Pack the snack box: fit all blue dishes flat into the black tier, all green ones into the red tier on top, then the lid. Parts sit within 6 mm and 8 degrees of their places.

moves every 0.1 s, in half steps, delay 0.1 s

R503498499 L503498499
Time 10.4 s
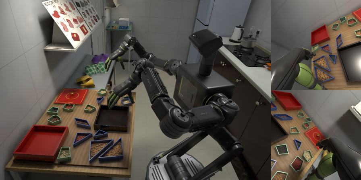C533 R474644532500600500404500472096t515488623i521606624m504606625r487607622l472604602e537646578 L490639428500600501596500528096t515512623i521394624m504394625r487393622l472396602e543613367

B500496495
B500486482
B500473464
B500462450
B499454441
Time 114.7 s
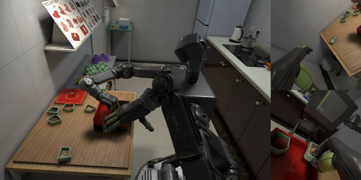C533 R479671450522597496596478481000t515538624i524551625m506552625r490542556l478542551e493633507 L501618362500600500600500496096t515530613i521377613m504376614r488376610l471381591e552619310

R505498503
hold
hold
R509506505499508497500
R514514508499514497500
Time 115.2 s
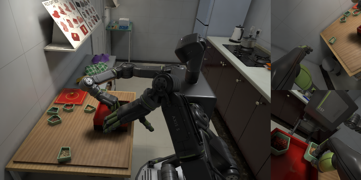C533 R480671450523597496595477478000t515538624i524551625m506552625r490542556l478542551e494634509 L501618362500600500600500496096t515530613i521377613m504376614r488376610l471381591e552619310

R509522508499510497500
R504528505
R502530501
R502528501
R505522499
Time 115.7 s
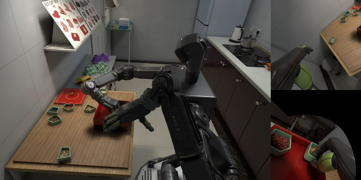C533 R481679451524597494594476474000t515538624i524551625m506552625r490542556l478542551e494639511 L501618362500600500600500496096t515530613i521377613m504376614r488376610l471381591e552619310

R508516498m499494497r500501500
R505510499
R505508499
hold
hold
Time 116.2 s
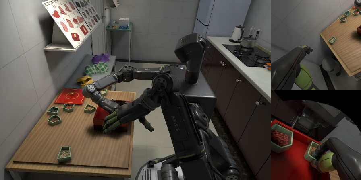C533 R482682450524597494594476474000t515537624i524550625m506551624r490543556l478541551e495641511 L501618362500600500600500496096t515530613i521377613m504376614r488376610l471381591e552619310

Rt501512496i498496498m500497499
R505498499t500504499i499499500m500499500
R505496499t500499500i500501500m500501500
R504492500t500497500i501503500m500504500
R504476500t500496500i501506500m500506500e499480502
R502460504499504502500t500496499i501509500m500508500r500498503l500499504
R500454525499522502500i500508501m500506501r500498506l500499503
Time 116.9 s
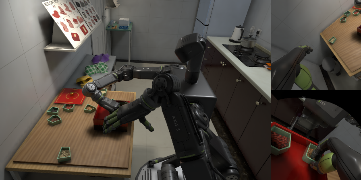C533 R482678450523597494593476473010t514532625i524556625m506557624r490542557l478541551e494638512 L501618362500600500600500496096t515530613i521377613m504376614r488376610l471381591e553618310

R498458547500542500500t501500500r500499504l501498506
R497470565500558500500r500500502l500500503
R495486573501566503500t500502500r500500502l500500503e553494620
R497494574501568503500l500500502e566496618
R498496572501568503500t500501500r500500502e576496610
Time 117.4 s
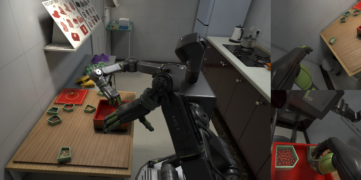C533 R480671466515598484567478429013t515532624i524561626m506560625r490541562l478540557e506636541 L501618362500600500600500496096t515530613i521377613m504376614r488376610l471381591e553618310

R496498571502570501500r500500502e583496600
R495498573500570500500r500500502l501500501e589496590
R498498572500568500500r500500502e592494578
R498498572502570501500e597492569
R496500571502570501500r500499501l500499501e596492557
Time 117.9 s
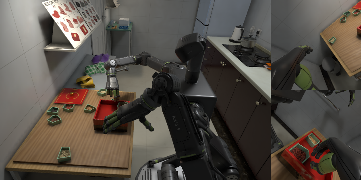C533 R479671486502598480508480402013t515533624i524561626m506560625r490541565l479540559e531634564 L501618362500600500600500496096t515530613i521377613m504376614r488376610l471381591e553618310

R496504571502570501500r500499501e594486549
R497514570502570501500
R496526567502566501500
R497540558502556501500
R497558546503546499500
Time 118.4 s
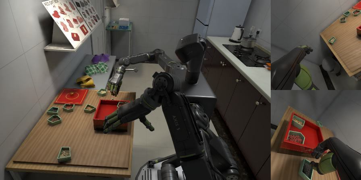C533 R477678504490598484449481416013t515533624i524561626m506560625r490540566l478539560e554633574 L502617362500600500600500496096t515530613i521377613m504376614r488376610l471381591e552619310

R499554527501528498500
R499540511500512500500
R501522503
hold
R500498500
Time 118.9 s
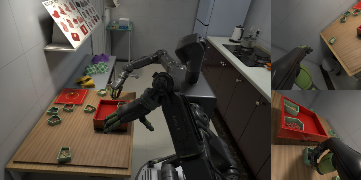C533 R476687508489598486438482424013t515533624i524561626m506560625r490540566l478539560e558634575 L502618362500600500600500496096t515530613i521377613m504376614r488376610l471381591e552619310

hold
hold
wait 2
R498500499
hold
hold
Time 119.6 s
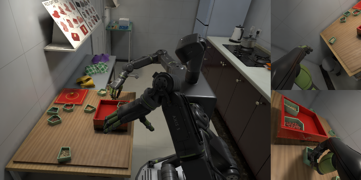C533 R476687508488598486438482423013t515533624i524561626m506560625r490540566l478539560e557634575 L502618362500600500600500496096t515530613i521377613m504376614r488376610l471381591e552619310

hold
R497508498
R495518497
R495524497499502497500
R497528498
R498524499
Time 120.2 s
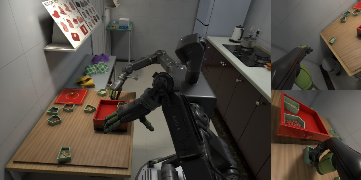C533 R475691507490598486437482424013t515533624i524561626m506560625r490540566l478539560e555635574 L502618362500600500600500496096t515530613i521377613m504376614r488376610l471381591e552619310

R500518500
hold
hold
hold
R502500501t500505500i500494500m500495500
hold
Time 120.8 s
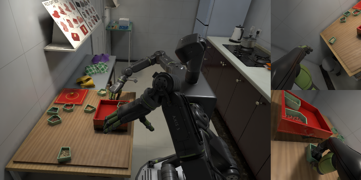C533 R475695507489598486437482424013t515533624i524561626m506560625r490540566l478539560e555636574 L502618362500600500600500496096t515530613i521377613m504376614r488376610l471381591e552619310

R500502500t500505500i500494500m500495500
Rt500499500i500494500m500495500
Rt500499500m500495500
Rt500502499i500498499m500500499
Rt501510498i499496498m500498499r500500499l500501499
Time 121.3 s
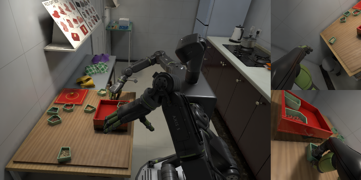C533 R475695507489598485437482424002t515535625i524552626m506553626r490540566l478539560e555636574 L502618362500600500600500496096t515530613i521377613m504376614r488376610l471381591e552619310

R502496501t501515495i498495497m500496497r500500497l501500497
R502474501t501516495i498492497m500494497
R501448498r500500497l501501497
R499426497r500500497l501501497
R499416497
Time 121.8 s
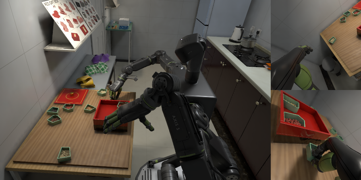C533 R475688507490598486437482424000t515539624i524552626m506553625r490540562l479539556e556634574 L502618362500600500600500496096t515530613i521377613m504376614r488376610l471381591e552619310

R499408495500498500500r500500497l500500498e497480501
R496408486500496500500e488480498
R489422459500490500500m499493497r500501497l500500498e459484491
R480446431500484500500e433488480
R472476404500480500500e410488467
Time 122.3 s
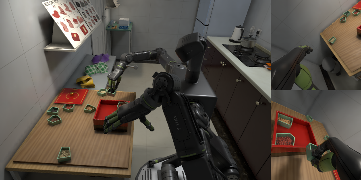C533 R473665501490598485442482421000t515539624i524552626m506553625r491540558l479540553e547629572 L502617362500600500600500496096t515530613i521377613m504376614r488376610l471381591e553618310

R466502386500476500500t502513495r499501498l500501499
R465516379500472500500
R466518382499474502500
R470514391501476503500r500502499l500501499
R476512406501478503500e423504433
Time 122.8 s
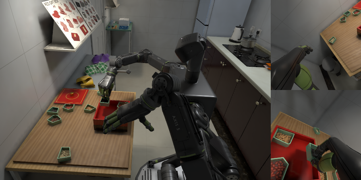C533 R464667469494599484462483409000t515539624i524552626m506553625r490541556l478541552e519630556 L501618362500600500600500496096t515530613i521377613m504376614r488376610l471381591e553618310

R484512431499484502500e450504451
R491514460499492502500
R497510485
hold
hold
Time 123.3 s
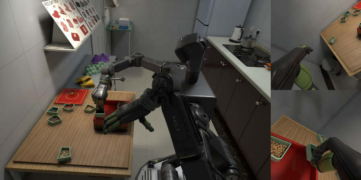C533 R461670456495599484472483406000t515539624i524552626m506553625r490543556l478542551e511631548 L501618362500600500600500496096t515530613i521377613m504376614r488376610l471381591e553619310

hold
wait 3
R502496504
Ri498493497m500493496
hold
hold
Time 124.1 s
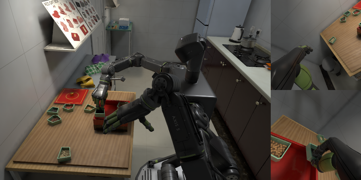C533 R461670456495599484472483406000t515539624i524551625m506553625r490543556l478542551e512631548 L501618362500600500600500496096t515530613i521377613m504376614r488376610l471381591e553619310

R505508503497504501500
R510520503495510504500
R508526502
R503526502
R502530501
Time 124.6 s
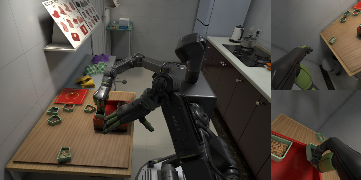C533 R462675456492598482468481407000t515539624i524551625m507552625r490543556l478542551e513634550 L501618362500600500600500496096t515530613i521377613m504376614r488376610l471381591e553619310

R502530501
R498522499
R498514496
R498510496
R499506497
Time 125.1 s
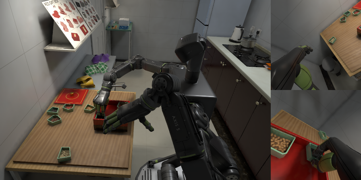C533 R461682456493598482468481407000t515538624i524551625m507552624r490543556l478542551e513637549 L501618362500600500600500496096t515530613i521377613m504376614r488376610l471381591e553619310

R501502498
Rt503514496i498495498m499493496
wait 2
Rt501507498i500497499m499496498
R502498501t500500499i501500500m500499500
Rt500498500i500502500m500502500
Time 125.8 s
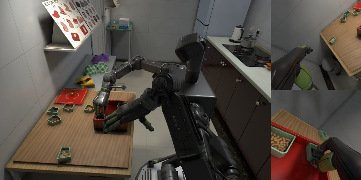C533 R461682455493598482468481407000t515538625i524551625m507552625r490543556l478542551e513637549 L501618362500600500600500496096t515530613i521377613m504376614r488376610l471381591e553619310

R502492501t500496500i500504500m500504500
R502474501t500494500i501511501m500508500r500499502l500499501e501484503
R499454497500502500500t500494499i500508500r500497503l501497503e495470497
R487450474500512500500t500498500r500498506l501498505
R473460446500524500500t500501500r500499504
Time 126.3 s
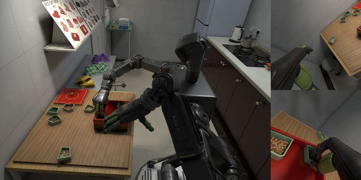C533 R460676454492598482466481408014t515531624i524560626m507560625r490541558l478540553e511632547 L501618362500600500600500496096t515530613i521377613m504376614r488376610l471381591e552619310

R459474422500534500500r500500503l500500502
R451486405500540500500r500500502l500500502
R447492396500546500500r500500502
R444496392499548502500r500500502
R443498389499548502500r500500502l500500502
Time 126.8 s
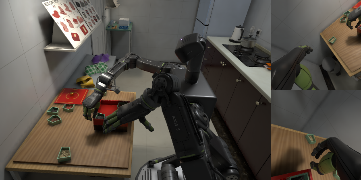C533 R447671430488598487436482426013t515532624i524561625m507561625r490541563l478539557e497626522 L501618362500600500600500496096t515530613i521377613m504376614r488376610l471381591e552619310

R445500390499548502500m499500500r500500502e469496356
R447508396499546502500r500500502
R449522404499544502500l501500501e497530351
R462546425499536502500e509550376 Le500502500
R473560446499526502500
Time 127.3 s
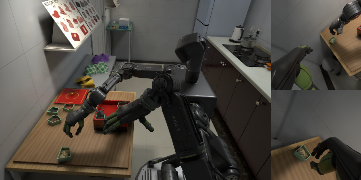C533 R432675401484598492411482458013t515533624i524561625m506561625r490541566l479539559e494631484 L501618361500600500600500496096t515530613i521377613m504376614r488376610l471381591e552618310

R485558473501514503500
R495544493501506503500
R500524500
hold
hold
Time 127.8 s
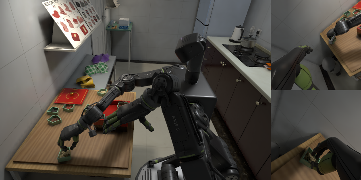C533 R429687395482598494407481467013t515533624i524561625m506561625r490541566l479539559e496637475 L501618362500600500600500496096t515530613i521377613m504376614r488376610l471381591e552618310

hold
R501508505
R501518507
R501524507e504530498
R501526505
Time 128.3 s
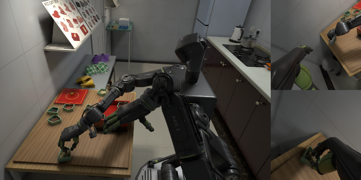C533 R429690396482598494408481467013t515533624i524561625m506561625r490541566l479539559e496640476 L501618362500600500600500496096t515530613i521377613m504376614r488376610l471381591e552618310

R501524503
R501516503
R503506502
hold
hold
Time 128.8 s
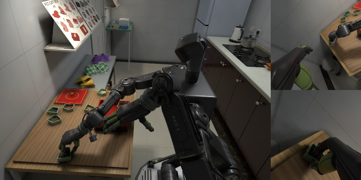C533 R429695396482598494408481467013t515533624i524561625m506561625r490541566l479539559e497643476 L501618362500600500600500496096t515530613i521377613m504376614r488376610l471381591e552618310

hold
R502498501t500505500i500495500m500496500
R502500501
Rt500505500i500495500m500496500
Rt501500500i500495500m500496500
Rt500499500i500495500m500496500
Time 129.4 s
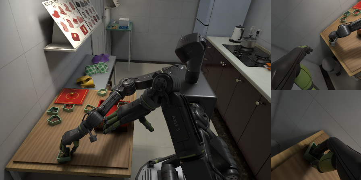C533 R429695396482598494408481467004t515537625i524555626m506556625r490541566l479539559e497643475 L501618362500600500600500496096t515530613i521377613m504376614r488376610l471381591e552618310

Ri500495500m500496500
Rm500496500
R502494501t500506498i499497498m500499499
R503474502t501512497i498496498m500497498r500500497l500500498
R504448505t502516495i498495497m500496497
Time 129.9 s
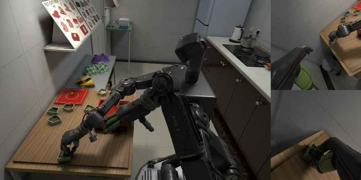C533 R429693396482598494407481467000t515537624i524552625m506553625r490541565l479539559e496642476 L501618362500600500600500496096t515530613i521377613m504376614r488376610l471381591e552618310

R505428512t502513496r500500497l501500497
R510418519500502500500t502512496i498492497m499493496r500500497l501501497e491456525
R519420536r500500497e489456547
R527426557r500500497l500500498e486460568
R535446580498502499500r500500497l500500498e489472593
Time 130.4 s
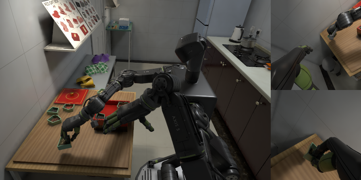C533 R432673404482598494407481468000t515539624i523552625m505553624r490541560l479540555e493632487 L501618362500600500600500496096t515530613i521377613m504376614r488376610l471381591e552618310

R544468596e496484604
R548480606500502500500m500494497r500501497l500501498e504492610
R553494613501504498500e514500612
R554498616e523500612
R555502614501502498500t501512495r499501499l500501499e533500611
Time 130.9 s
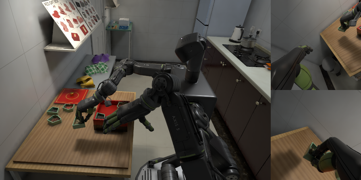C533 R445669433482598494406481470000t515539624i523552625m506553624r490541557l479541552e496630518 L501618362500600500600500496096t515530613i521377613m504376614r488376610l471381591e552618310

R553500613e541502606
R552500615501502498500e552502606
R552500615501504498500e562500605
R553502613e571502598
R549502604501502498500e576502589
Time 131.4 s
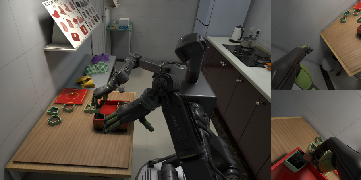C533 R459669463482598495406481473000t514539624i523551625m506553624r490542556l478541551e511630548 L501618362500600500600500496096t515530613i521377613m504376614r488376610l471381591e553618310

R543502591e575502575
R531506566500502500500e560502553
R521508544
R510504522
R505500507501500498500
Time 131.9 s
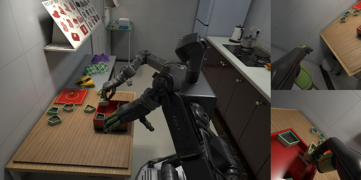C533 R466670480481598495405481474000t514538624i523551625m506553624r490542556l478541551e525631561 L502618362500600500600500496096t515530613i521377613m504376614r488376610l471381591e553619310

hold
hold
hold
hold
R502508501498504508500
R503520499495508513500
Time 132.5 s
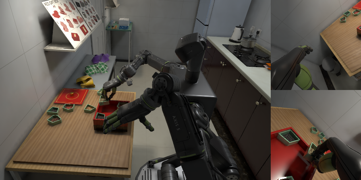C533 R466671480480598495405479475000t514538624i523551625m506553624r490542556l478541551e526632561 L501618362500600500600500496096t515530613i521377613m504376614r488376610l471381591e553618310

R503528499495508509500
R503528499
R502530501
R502530501
R498524503
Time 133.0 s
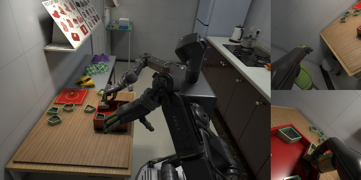C533 R467680479476597494405475479000t514538624i523551625m506553624r490542556l478541551e526637561 L501618362500600500600500496096t515530613i521377613m504376614r488376610l471381591e553619310

R497516505
R496512507
R497508505
Ri499494498r500501499
hold
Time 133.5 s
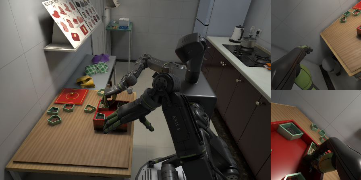C533 R466683480476597494405475479000t514538624i523551625m506552624r490542556l478541551e527639561 L502618362500600500600500496096t515530613i521377613m504376614r488376610l471381591e553619310

hold
Rt501507498i499497499m500497499
Rt499500500i499500500m500499500r500499500
R499498502t500498500i500502500m500502500
R499494502t500496500i500505500m500504500
R501478503t500496499i500506500m500505499
R497460501500496500500t500497500i500504500m500504500
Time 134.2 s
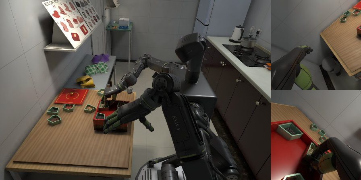C533 R465681480476597494405475479007t514534624i523555625m506556624r490542556l478541551e527638561 L501618362500600500600500496096t515530613i521377613m504376614r488376610l471381591e553619310

R479454500503478495500t500499500i500505500m500504500r500500503l500499502
R461458501504458489500i500504500m500503501r500499504l501497503
R447472500505448487500r500501505l500498505e493456496 Le500500500
R443484500507444488500r500499505e477460484 Le500500500
R441492499509444489500r500499504l500500503
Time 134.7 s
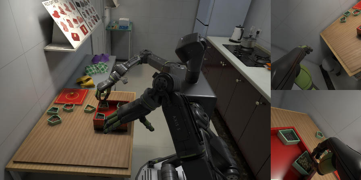C533 R455672480488599492418485444013t514533624i523561625m506560625r490542562l478539556e524628560 L502618362500600500600500496096t515530613i521377613m504376614r488376610l471381591e553618310

R441498499509444489500m500501500r500498504
R442502497509442492500r500500502l501500502
R440510496511438493500r500500502
R440524496513436494500t501500501l501500502
R447544495512444495500
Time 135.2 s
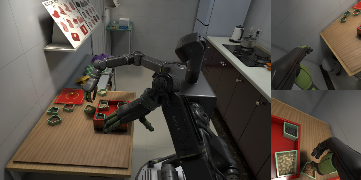C533 R438675479500600499460499408013t514533624i523561625m506561625r490540566l479539559e508631544 L501618362500600500600500496096t515530613i521377613m504376614r488376610l471381591e553618310

R460558498511456497500l500500501
R478554502507476499500
R494538503503490502500
R500518504
hold
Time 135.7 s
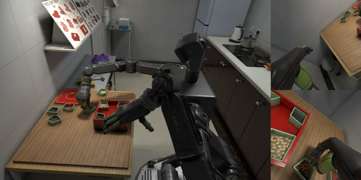C533 R432687479501600504481504402013t515533625i523561625m506561625r490540566l479539560e501637532 L501618362500600500600500496096t515530613i521377613m504376614r488376610l471381591e553619310

hold
R502500501
R502508501498502499500
R504518500
R504524500
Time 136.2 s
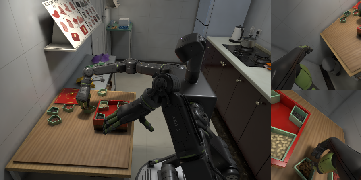C533 R432689478501600504480504402013t515533625i523561625m506561625r490540566l479539560e501638532 L501618362500600500600500496096t515530613i521377613m504376614r488376610l471381591e553619310

R503526502
R502524501e499506497
R502516501
hold
hold
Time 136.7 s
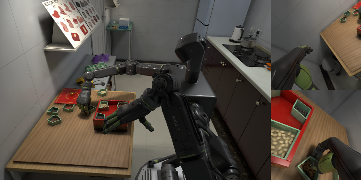C533 R433695478501600504480504402013t515533625i523561625m506561625r490540566l479539560e501640531 L501618362500600500600500496096t515530613i521377613m504376614r488376610l471381591e553619310

R502502501t500506500i500495500m500496501
hold
Rt500507499i500495500m500495500
Rt500508499i500494500m500494500
Ri500495500m500494500
Rt500501500i500495500m500495500
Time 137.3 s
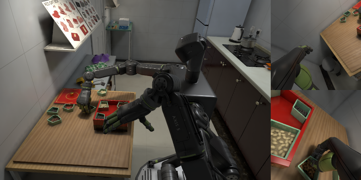C533 R433695478501600504480504402001t515538625i524554626m506555626r490540566l479539560e501640531 L501618362500600500600500496096t515530613i521377613m504376614r488376610l471381591e553619310

Rt500506497i499497498m500499498
R503500502t501512495i499496497m500497497r500500497l500500498
R502480504t501518493i499495496m500496496l501500497
R503456502t501515494i499494497r500500497
R504434500t501514495m499494497r500500497l501501497
